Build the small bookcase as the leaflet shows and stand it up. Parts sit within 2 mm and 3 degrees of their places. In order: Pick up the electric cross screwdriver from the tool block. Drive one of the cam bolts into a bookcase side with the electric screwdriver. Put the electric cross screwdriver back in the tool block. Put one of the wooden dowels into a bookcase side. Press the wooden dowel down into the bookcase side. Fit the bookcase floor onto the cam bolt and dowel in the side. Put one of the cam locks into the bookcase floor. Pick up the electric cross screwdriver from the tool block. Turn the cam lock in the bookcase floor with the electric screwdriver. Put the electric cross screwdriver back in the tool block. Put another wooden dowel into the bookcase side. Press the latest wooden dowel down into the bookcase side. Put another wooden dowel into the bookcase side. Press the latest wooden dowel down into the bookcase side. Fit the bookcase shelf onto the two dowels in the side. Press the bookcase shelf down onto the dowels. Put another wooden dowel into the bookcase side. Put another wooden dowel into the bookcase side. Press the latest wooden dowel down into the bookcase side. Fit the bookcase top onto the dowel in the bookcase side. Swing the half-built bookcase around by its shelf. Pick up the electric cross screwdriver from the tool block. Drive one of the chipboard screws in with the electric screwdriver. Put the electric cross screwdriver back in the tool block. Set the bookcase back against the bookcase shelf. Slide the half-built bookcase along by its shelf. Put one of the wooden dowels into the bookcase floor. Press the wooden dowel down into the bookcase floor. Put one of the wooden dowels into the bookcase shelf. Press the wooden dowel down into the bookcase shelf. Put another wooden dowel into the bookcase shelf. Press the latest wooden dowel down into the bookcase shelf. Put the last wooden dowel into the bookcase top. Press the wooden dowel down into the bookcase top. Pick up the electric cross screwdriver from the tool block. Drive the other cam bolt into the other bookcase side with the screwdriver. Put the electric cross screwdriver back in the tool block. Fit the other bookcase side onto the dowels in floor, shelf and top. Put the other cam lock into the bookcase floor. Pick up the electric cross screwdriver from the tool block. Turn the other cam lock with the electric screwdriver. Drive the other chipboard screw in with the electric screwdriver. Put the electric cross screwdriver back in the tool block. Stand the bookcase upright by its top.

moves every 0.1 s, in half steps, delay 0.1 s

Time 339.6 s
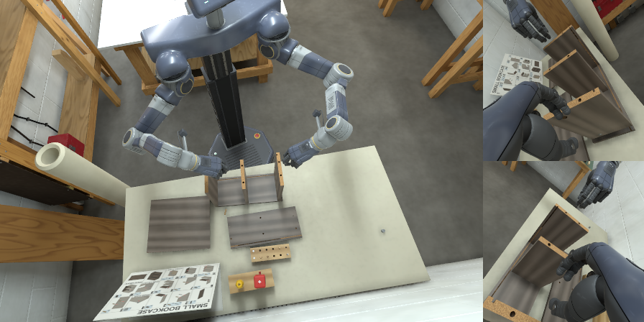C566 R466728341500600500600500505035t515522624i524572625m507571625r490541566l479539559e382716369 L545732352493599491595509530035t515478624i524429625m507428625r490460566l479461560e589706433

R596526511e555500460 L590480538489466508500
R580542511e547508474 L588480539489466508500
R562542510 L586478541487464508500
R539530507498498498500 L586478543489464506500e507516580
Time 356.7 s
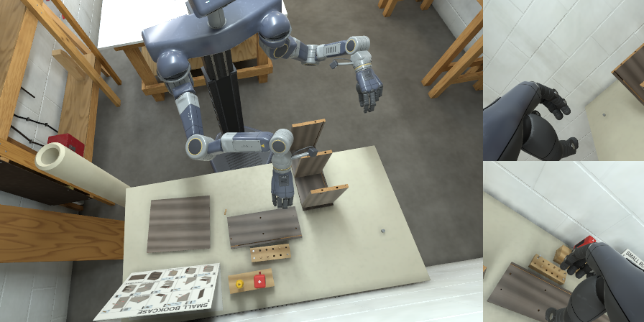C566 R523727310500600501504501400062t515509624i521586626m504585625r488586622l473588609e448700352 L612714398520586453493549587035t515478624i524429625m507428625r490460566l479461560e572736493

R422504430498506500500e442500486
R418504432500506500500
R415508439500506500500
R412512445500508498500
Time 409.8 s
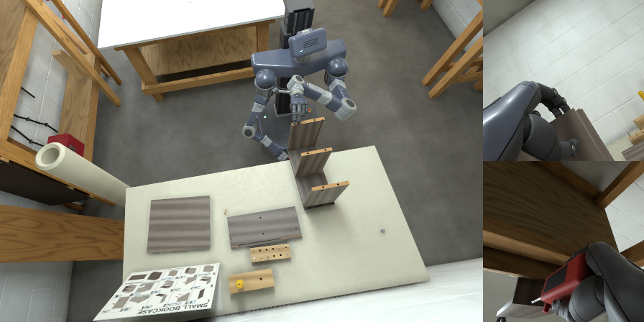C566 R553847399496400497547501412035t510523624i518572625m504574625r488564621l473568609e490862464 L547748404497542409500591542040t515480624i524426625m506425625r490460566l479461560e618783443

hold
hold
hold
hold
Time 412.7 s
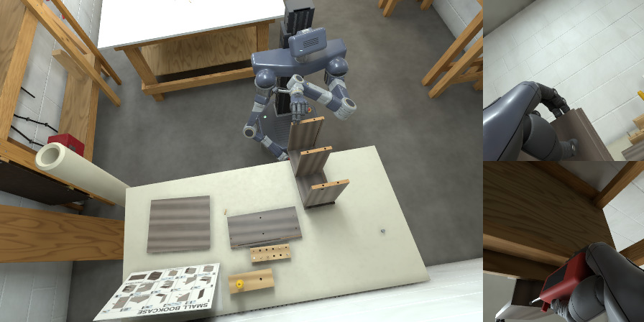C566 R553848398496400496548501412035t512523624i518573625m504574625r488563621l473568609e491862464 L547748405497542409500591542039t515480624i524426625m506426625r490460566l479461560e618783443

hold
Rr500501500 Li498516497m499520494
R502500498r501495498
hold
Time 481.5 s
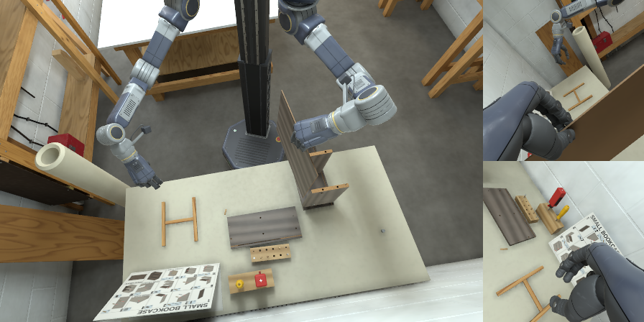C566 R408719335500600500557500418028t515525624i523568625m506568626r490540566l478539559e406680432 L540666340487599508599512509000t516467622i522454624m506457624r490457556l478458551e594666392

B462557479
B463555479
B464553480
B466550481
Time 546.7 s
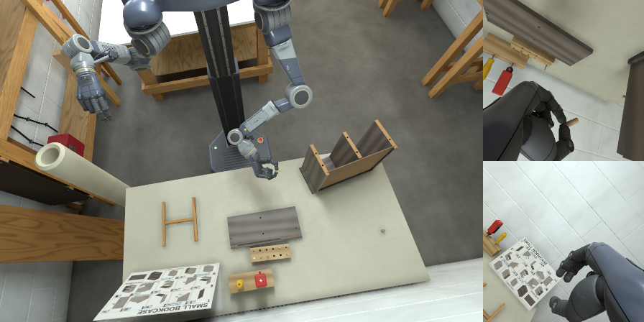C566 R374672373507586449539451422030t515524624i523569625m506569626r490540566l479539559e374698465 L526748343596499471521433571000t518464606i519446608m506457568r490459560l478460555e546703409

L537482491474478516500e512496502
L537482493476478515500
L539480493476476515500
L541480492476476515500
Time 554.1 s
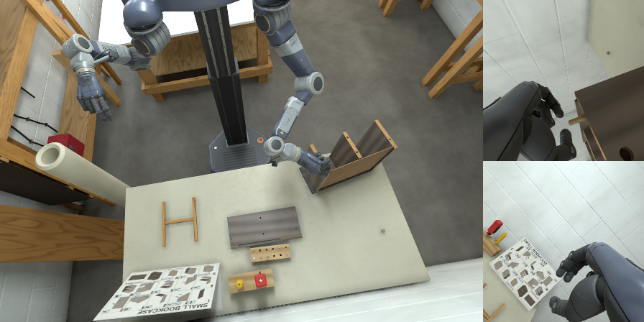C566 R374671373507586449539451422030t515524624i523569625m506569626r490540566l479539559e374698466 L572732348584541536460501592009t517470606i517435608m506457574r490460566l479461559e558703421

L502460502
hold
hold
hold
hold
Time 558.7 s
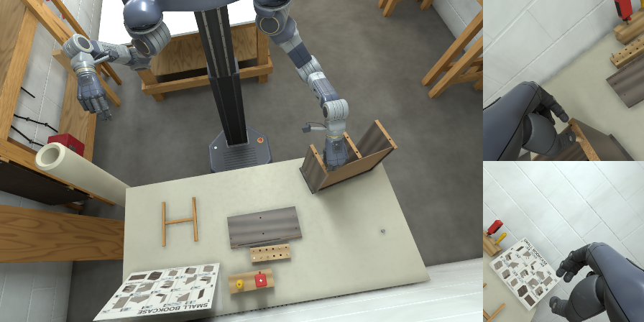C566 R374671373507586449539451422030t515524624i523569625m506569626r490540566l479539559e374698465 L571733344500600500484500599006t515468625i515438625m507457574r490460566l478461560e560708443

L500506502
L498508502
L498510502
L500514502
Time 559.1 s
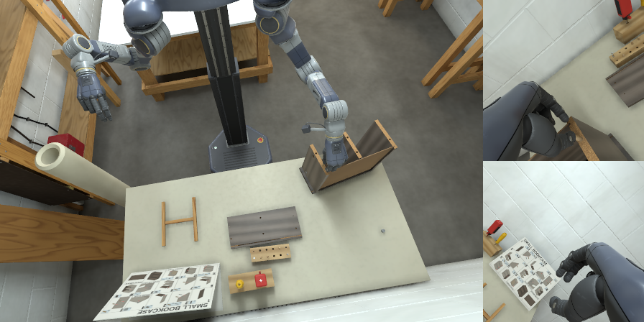C566 R374671373507586449539451422030t515524624i523569625m506569626r490540566l479539559e374698465 L570734344500600500484500599006t514468625i515438625m507457574r490460566l478461560e560708443

L500520502
L500524502t501501500
L500528502
L502532502
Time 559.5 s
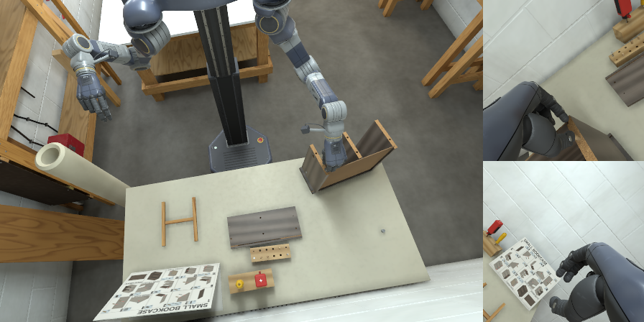C566 R373671374507586449539450422030t515524624i523569625m506569626r490540566l479539559e374698465 L570735345500600499484501599005t514467624i515438625m507457574r490460566l478461560e559709444

L502536500t502502500
L502540500t502503501
L502544500
L502548498
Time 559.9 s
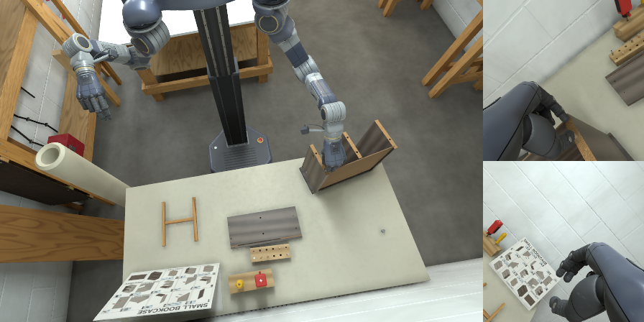C566 R373671374507586449539450422030t515524624i523569625m506569626r490540566l479539559e374698465 L570737345500600499484501599005t515467623i515438625m507457574r490460566l478461560e558709444

L502550498t502504502
L502548498t502505502
hold
L501546496t502506503
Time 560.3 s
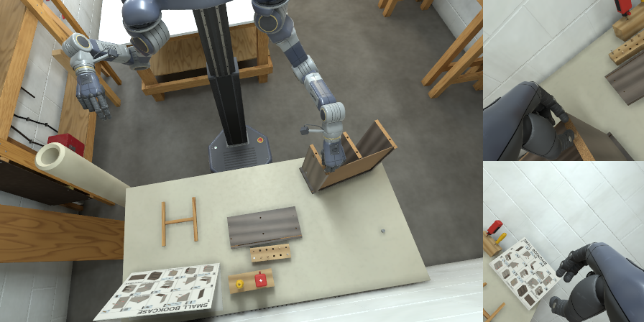C566 R373671375507585448538450422030t515524624i523569625m506569626r490540566l479539559e374698465 L570738345501600499484501599004t515466623i515438625m507457574r490460566l478461560e558709444

Lt502506503
Lt502506503
Lt503506503
L502550498t503507503
L502552498
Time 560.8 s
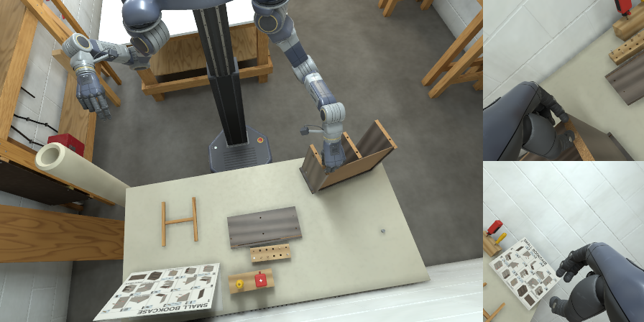C566 R373671375507585449539450422030t515524624i523569625m506569626r490540566l479539559e374698465 L571738345501600499484501599005t515467623i515438625m507457574r490460566l478461560e558709444

L500554500
L500556500
Lt503508503
hold
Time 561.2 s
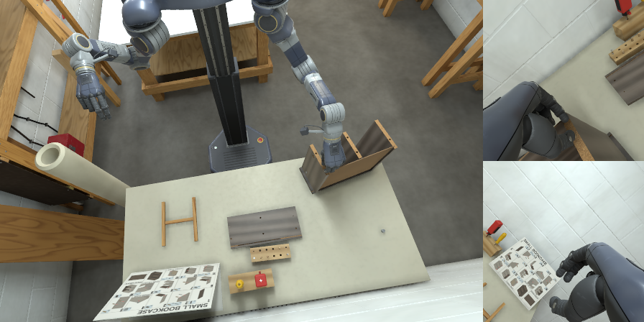C566 R373671375507585449539450422030t515524624i523569625m506569626r490540566l479539559e374698465 L570739345501600499484501599005t515467624i515438625m507457574r490460566l478461560e557709444

hold
L502538498t503509503e491506509
L502522498e497502508
L502508498t503510503
L498492502
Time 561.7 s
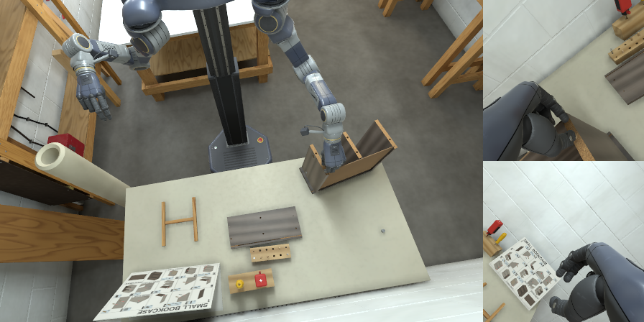C566 R374671374507586449539450422030t515524624i523569625m506569626r490540566l479539559e374698465 L571738344500600500484500599006t516469625i515438625m507457574r490460566l478461560e559709444

L497478504
L495470505t500503500
L471486498498504500500t498495498
L444510491500508500500t498493498
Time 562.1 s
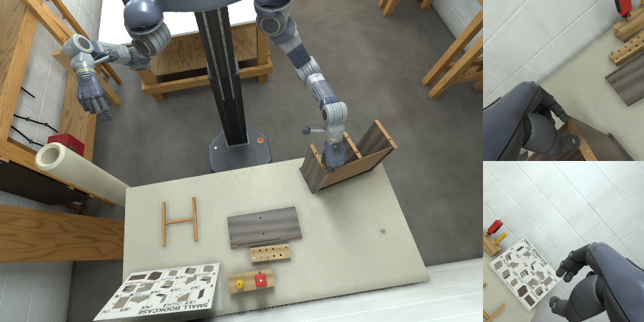C566 R374671373507586449539451422030t515524624i523569625m506569626r490540566l479539559e374698465 L570734344500600500484500599014t517476627i515438625m507457574r490460566l478461560e559708443

L421530484500510500500t498494498
L410540478500514500500e479512491
L412550475500520500500e484508488
L418560477500524500500e486506486
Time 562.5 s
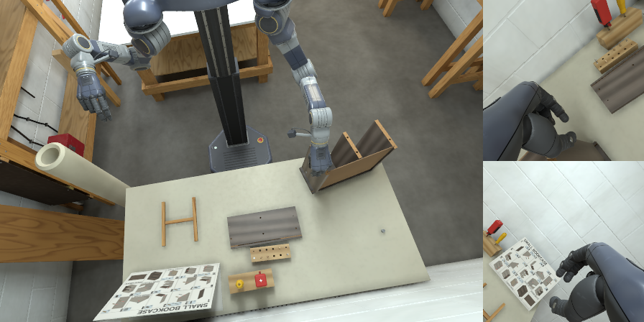C566 R374671373507586449539451422030t515524624i523569625m506569626r490540566l479539559e374698465 L552741340500600500494500600007t515469624i515438625m507457574r490460566l478461560e555711440

L420562487498530500500e483506492
L415560499498534500500e484508498
L414556507498536500500
L414556507500536500500
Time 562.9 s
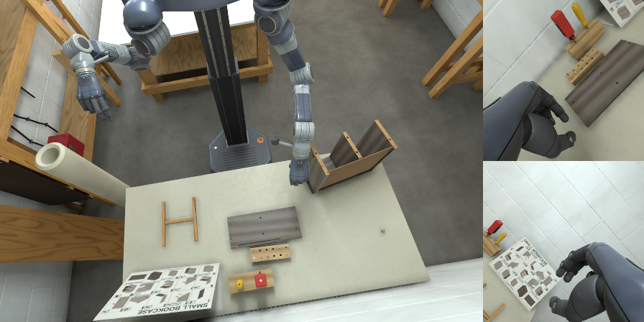C566 R374671373507586449539451422030t515524624i523569625m506569626r490540566l479539559e374698465 L534755338500600500517500598007t515469624i515438625m507457574r490460566l478461560e551712439

L414556507500536500500
L412556506498536500500
L414556505498536500500
L414554507500536500500e501490462
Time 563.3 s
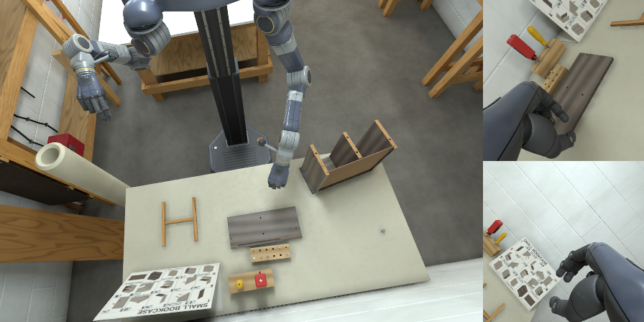C566 R374671373507586449539451422030t515524624i523569625m506569626r490540566l479539559e374698465 L515767339500600500544500590007t515469624i515438625m507457574r490460566l478461560e549712435

L414554507500536500500e502488453
L418552507500534502500e493488450
L432544507498530502500e488490455
L448532505498522500500
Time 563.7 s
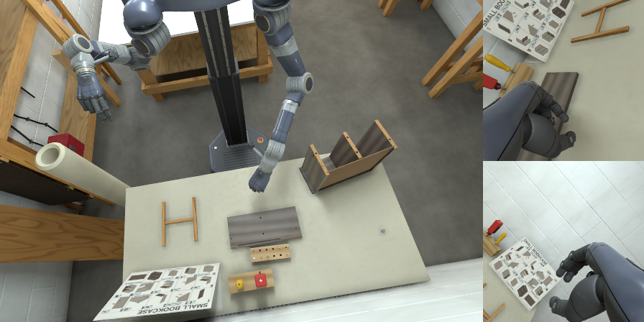C566 R374671373507586449539451422030t515524624i523569625m506569626r490540566l479539559e374698465 L496779340500600501566499575007t515469624i515438625m507457574r490460566l478461560e548710424

L470518504500512500500
hold
hold
hold
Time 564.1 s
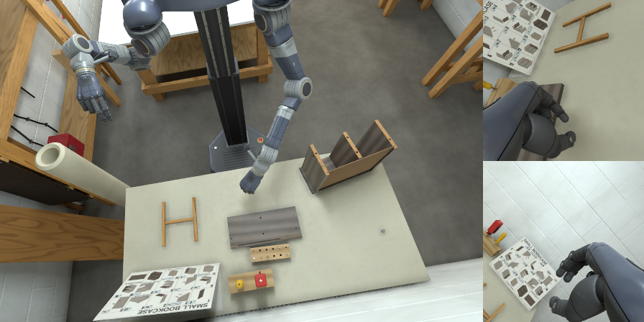C566 R374671373507586449539451422030t515524624i523569625m506569626r490540566l479539559e374698466 L491783340501600500572499570007t515469624i515438625m507457574r490460566l478461560e547709421

hold
hold
B503499501
B509495506
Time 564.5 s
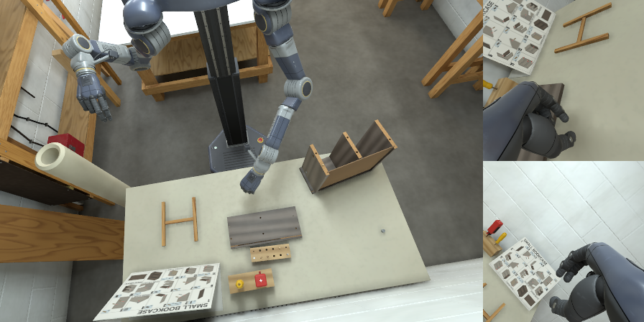C566 R374671373507586449539450422030t515524624i523569625m506569626r490540566l479539559e374698465 L491782340501600500572499570007t515469624i515438625m507457574r490460566l478461560e547709421

B517490513
B526486520
L499502494500500500500 B534482525
L499504494 B541478530
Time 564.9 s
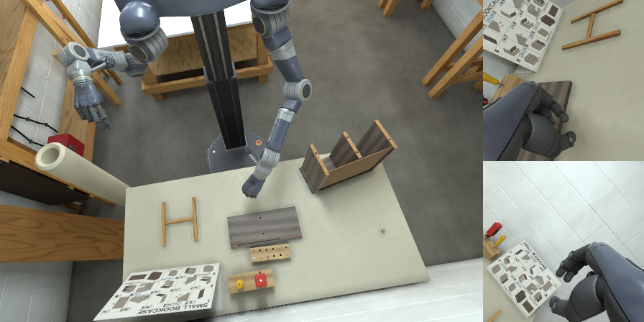C566 R375671358510585449543450425030t515524624i523569625m506569626r490540566l479539559e370698449 L494782331500600500568500574007t515469624i515438625m507457574r490460566l478461560e545709415

B547474535
B552472539
B555471542
B558470543
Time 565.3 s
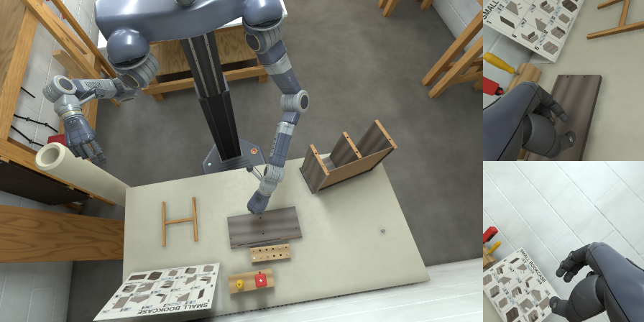C566 R379671323516586451551450430030t515524624i523569625m506569626r490540566l479539559e363698414 L500782311501600500559500581007t515469624i515438625m507457574r490460566l478461560e542709400

B558470543
B557470543
B555471541
B552473539
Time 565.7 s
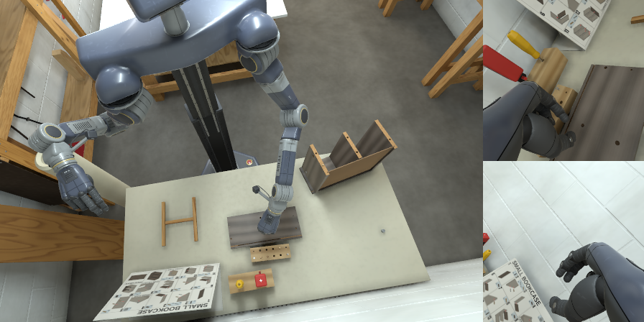C566 R389672285522586454560451437030t515524624i523569625m506569626r490540566l479539559e362698374 L511783289500600500547500588007t515469624i515438625m507457574r490460566l478461560e540709384

B547476535
B541478530
B533482525
B525486519
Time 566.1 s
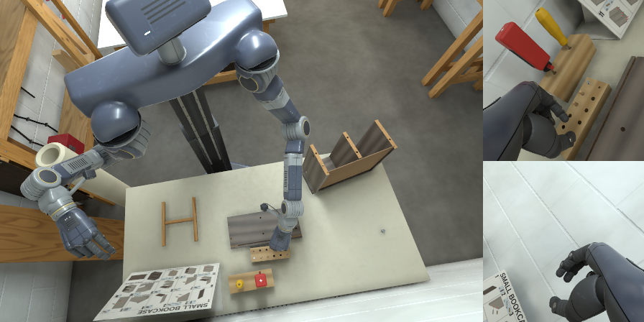C566 R400672259526586456566451443030t515524624i523569625m506569626r490540566l479539559e364698345 L520783274500600500539499592007t515469624i515438625m507457574r490460566l478461560e540709372

L499496506 B517491513
B508495506
hold
hold
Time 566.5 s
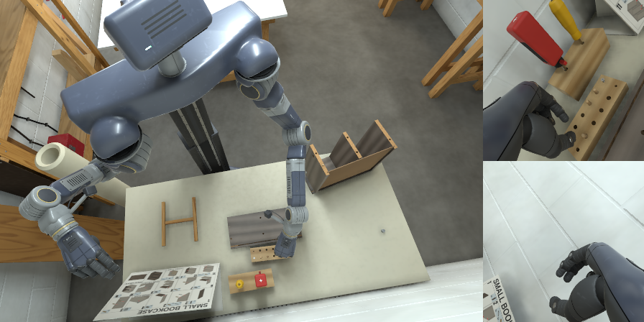C566 R402672253527586456567451445030t515524624i523569625m506569626r490540566l479539559e365698338 L523783271500600500537500593007t515469624i515438625m507457574r490460566l478461560e540709369

hold
hold
hold
L504522497
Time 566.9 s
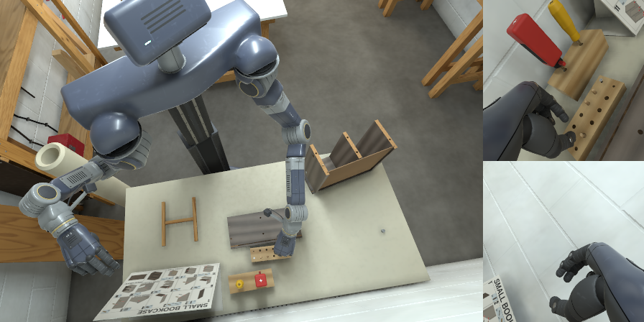C566 R402671254527586456567451445030t515524624i523569625m506569626r490540566l479539559e365698338 L523782271500600500537500593007t515469624i515438625m507457574r490460566l478461560e541709369

L504542501
L503546504
L502538502
L502522502
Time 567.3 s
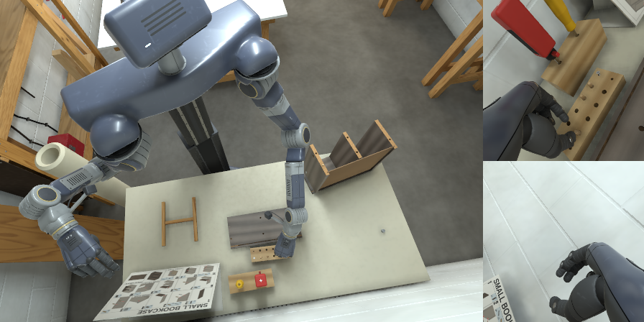C566 R402671253527586456567451445030t515524624i523569625m506569626r490540566l479539559e365698338 L523792271500600500537500593007t515469624i515438625m507457574r490460566l478461560e539709365

R501498504
L502500502
hold
L500500502
L503510504
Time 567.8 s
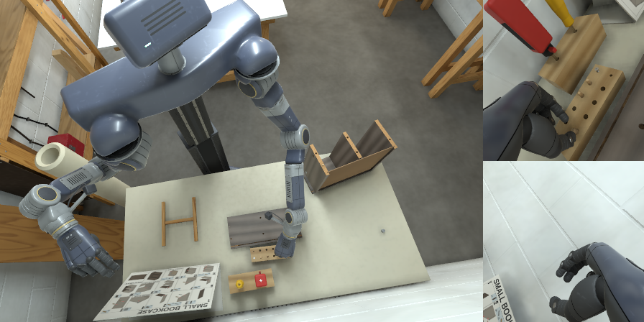C566 R402671253527586456567451445030t515524624i523569625m506569626r490540566l479539559e365698338 L524793271500600500537500593007t515469624i515438625m507457574r490460566l478461560e539709364

L505522507
L503524506
L501520504
L500510502
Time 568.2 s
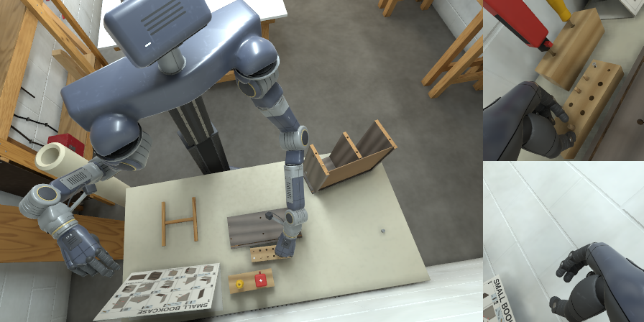C566 R402671253527586456567451445030t515524624i523569625m506569626r490540566l479539559e365698338 L524797272500600500537500593007t515469624i515438625m507457574r490460566l478461560e537709363

hold
hold
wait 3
L499498504500500502500
hold
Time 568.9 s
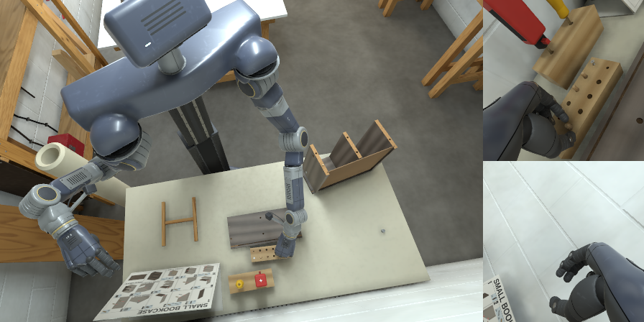C566 R402671253527586456567451445030t515524624i523569625m506569626r490540566l479539559e365698338 L524798272500600500537500593007t515469624i515438625m507457574r490460566l478461560e537709362

hold
hold
Lt500496500i501505500
hold
Lt500495500i501505500
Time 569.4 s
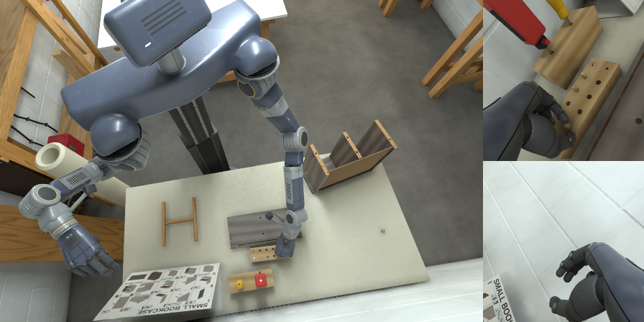C566 R402671253527586456567451445030t515524624i523569625m506569626r490540566l479539559e365698338 L524798272500600500537500593004t515467624i516440626m507457574r490460566l478461560e537709363

L502500502t500495500i500505500
Lt500495500i500505500
L500498502t500499500i500502500
Lt500495498i501506498m500500499r500500499l501500499
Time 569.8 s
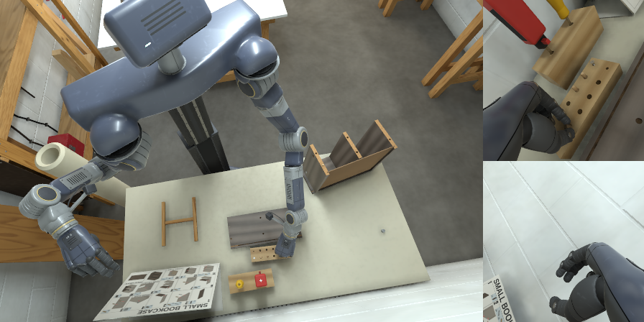C566 R402671253527586456567451445030t515524624i523569625m506569626r490540566l479539559e365698338 L524798272500600500537500593000t515464625i516444626m507457574r490460566l478461560e537709362

Lt500493497i501508496m500500497r500500497l501500497
Li501507497
Lt501491498i502508498m500500497r500500497
Li501508498m500500497r500500497l500500498
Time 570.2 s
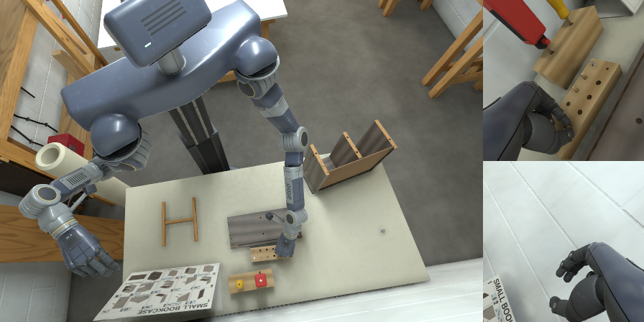C566 R402671253527586456567451445030t515524624i523569625m506569626r490540566l479539559e365698338 L524798272500600500537500593000t515463624i516445625m507457572r490460563l479461557e537709362

Lt501492498m500500497l500500498
Lt501494498m500500497r500500497l500499498
Lt501496499i501506498m500500497r500499498l500499498
hold
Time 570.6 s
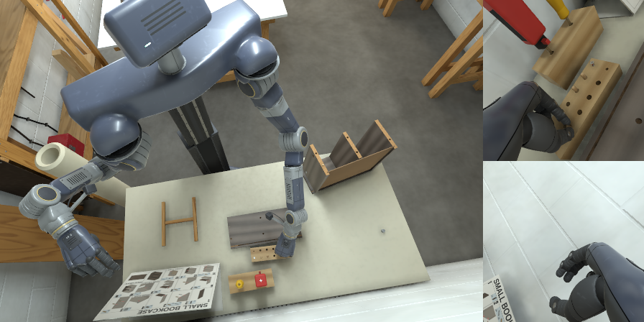C566 R402671253527586456567451445030t515524624i523569625m506569626r490540566l479539559e365698338 L524798272500600500537500593000t515463624i516445626m507456568r490460560l479460555e537709362

L500496502m500499500r500499500
L500492502498500498500t501494498m500500501l500500501
L500486502
L500482502
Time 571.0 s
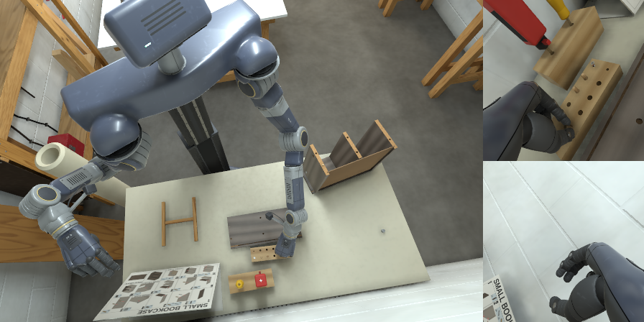C566 R402671253527586456567451445030t515524624i523569625m506569626r490540566l479539559e365698338 L524797272500600500537500593000t515463625i516445626m507456567r490459560l478460554e537710364

L500478502
L500474502e512496511
L500472502e513496510
L500470502
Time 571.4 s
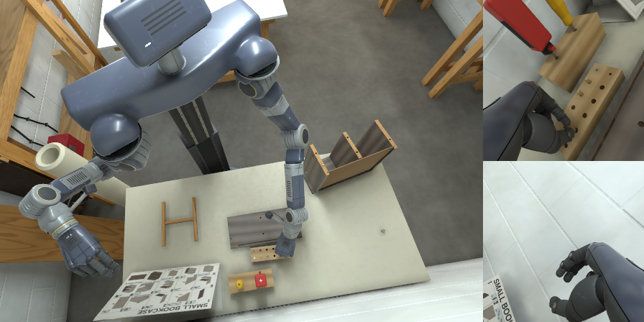C566 R402671253527586456567451445030t515524624i523569625m506569626r490540566l479539559e365698338 L524792272500600499537500593000t515463624i516445626m507456568r490459560l478460555e540709366

L500478502
L501490504
hold
hold
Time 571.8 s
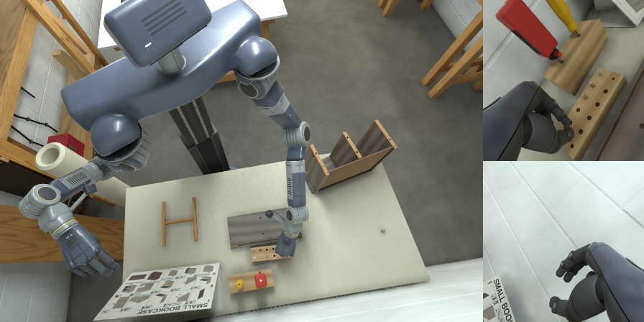C566 R402671253527586456567451445030t515524624i523569625m506569626r490540566l479539559e365698338 L524789272500600499537500593000t515463624i516445626m507456568r490459560l478460555e540709367

hold
L518480516500496500500
L537458533500490500500
L553444547500488500500
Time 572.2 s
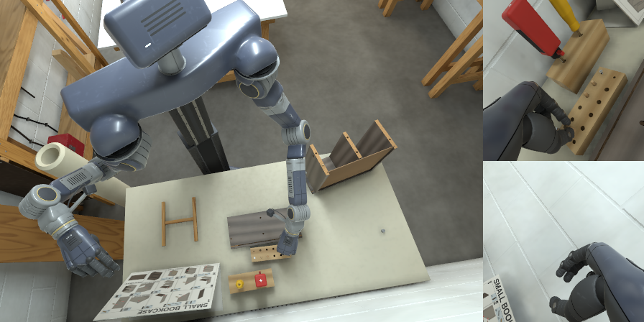C566 R402671253527586456567451445030t515524624i523569625m506569626r490540566l479539559e365698338 L528784275500600500533500594000t515463624i516445626m507456568r490459560l478460555e540710373

L560438555500486500500
L564434556500486502500i501507498e494504563
L566432556500486500500t500493498e498498557
L564434556502486500500i501508497m500500499l501500499
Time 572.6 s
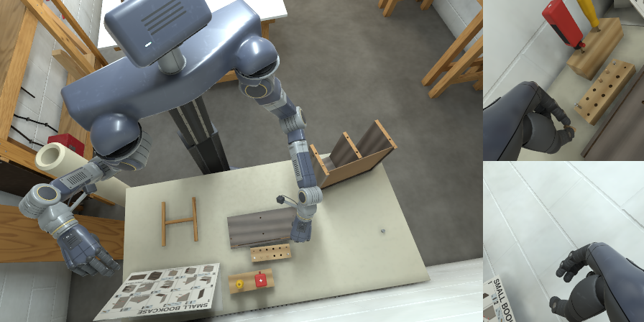C566 R402671254527586456567450445030t515524624i523569625m506569626r490540566l479539559e365698338 L542770286500600499523501597000t515463624i516445626m507456568r490459560l478460555e538712387

L562434556502486502500t501492498i502509497m500499498r500499499
L564434556502486502500r499499498l500499498
L564434558502486500500m500499498
L563438562500484500500i501508497
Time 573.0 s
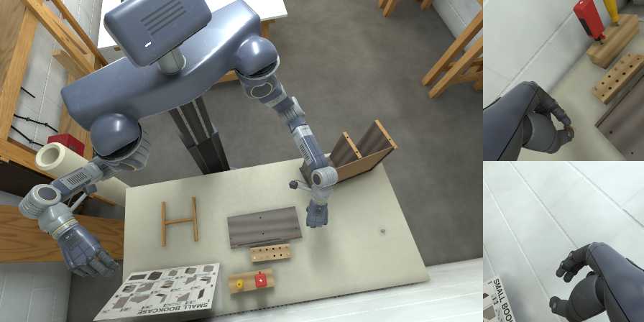C566 R402671253527586456567451445030t515524624i523569625m506569626r490540566l479539559e365698338 L556756298500600500512500599000t515463625i517445626m507455565r490458558l478459553e537711397

L560444569500482500500e496490543
L556448575500482500500
L555454581502482500500
L553456582502482500500
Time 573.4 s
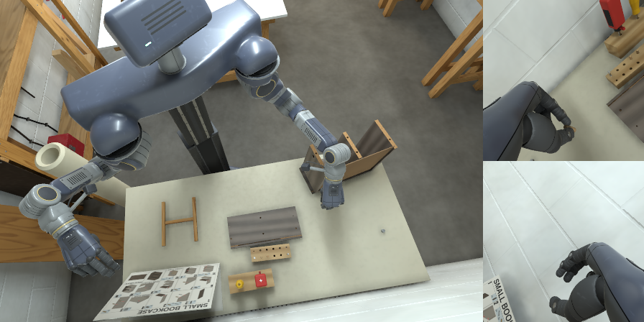C566 R402671253527586456567451445030t515524624i523569625m506569626r490540566l479539559e365698338 L569745314500600499498501600000t515463625i517445626m507455565r490458558l478459553e534709406

L553456582500480500500
L555456581500480502500
L555456581502482502500e503482536
L553456580502482500500t502493498i501507498e505480538
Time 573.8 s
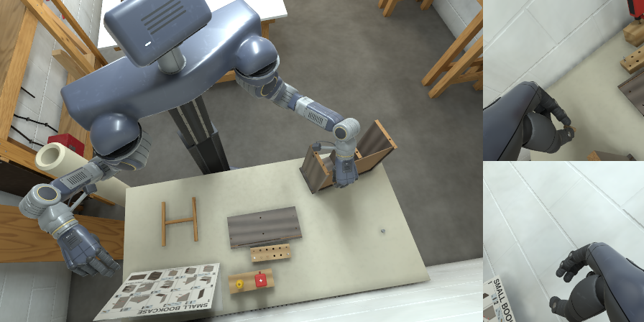C566 R402671254527586456567451445030t515524624i523569625m506569626r490540566l479539559e365698338 L581735332500600500484500599000t515463625i517445626m507455565r490458558l478459553e532707414

L555456579500480500500t501495499i500505499m500501501e497490523
L555460581500480500500m500501502r500500501l501501501e492506497
L557470581500482500500r500500502e493514481
L562498574500482500500t501494498i501506498m500500502l501501502e496518470
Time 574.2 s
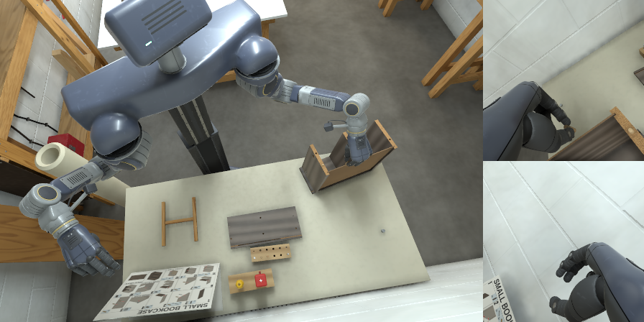C566 R402671254527586456567450445030t515524624i523569625m506569626r490540566l479539559e365698338 L594726349500600499469501595000t515463625i516445626m507456566r490458559l478459553e531707415

L565526566502484500500e499516464
L555538551502488500500t501493498i501507498e501514466
L541534537502492500500t501492498i501508497m500500499r500500499l500500499e504510471
L521520519i502509497m500500498e502506482
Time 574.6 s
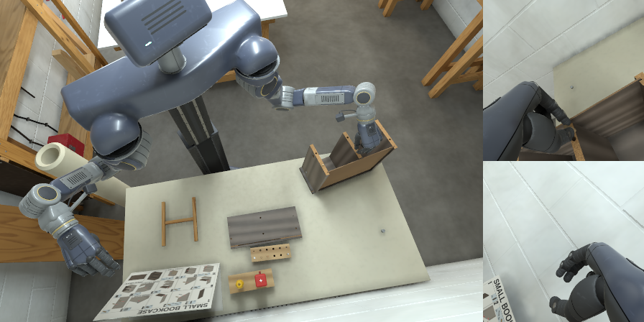C566 R403671254527586456567451445030t515524624i523569625m506569626r490540566l479539559e365698338 L606733361499600500460500592000t515463625i516445626m507456567r490458560l479460554e531710408

Lt501494498i501506498
L498500502t502495498i501505498
Lm500500501r500500501
Ll501500501
